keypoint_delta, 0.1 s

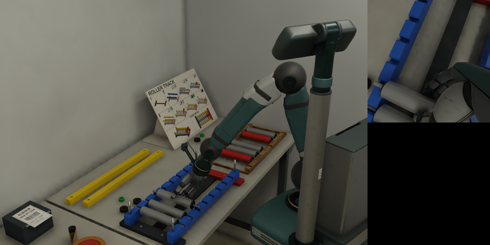R -47 890 1314, -75 59 -30, 36 75 56, 25, tips 16 28 124, 24 68 125, 6 68 125. Base. Camera 955, -1 41 91, 100 2 0

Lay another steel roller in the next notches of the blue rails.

R500508500505512508494490491t504529489i498484495m500486495 B500500500
